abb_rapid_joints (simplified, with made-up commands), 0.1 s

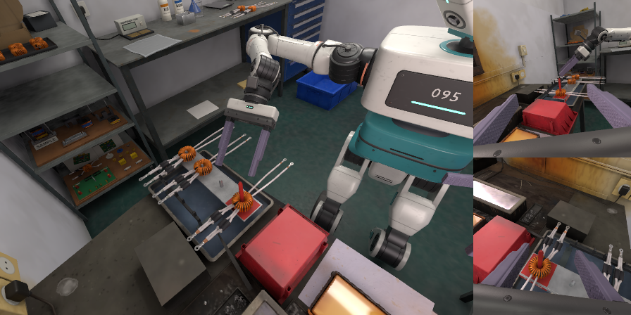R joints 68 97 -59 135 -109 53 37, 473 -346 186, 75 13 -65, 17 -99 0, 84. L joints 11 27 9 135 -83 71 -29, 388 82 250, 32 -95 -7, -95 -32 1, 128. Torso joints 202. Camera 759 -81 616, -52 -47 -71, -60 80 -9
T_ROB_R: MoveAbsJ [68.4,97.0,-58.6,134.8,-109.0,52.9,37.4], v10, fine, tool0;
T_ROB_R: g_MoveTo 84.3;
T_ROB_L: MoveAbsJ [10.8,27.0,8.7,134.7,-83.2,70.5,-28.9], v10, fine, tool0;
T_ROB_L: g_MoveTo 128.0;
Set_torso [201.8];

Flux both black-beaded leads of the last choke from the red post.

T_ROB_R: MoveAbsJ [68.1,92.4,-57.7,136.2,-113.2,56.6,42.6], v200, fine, tool0;
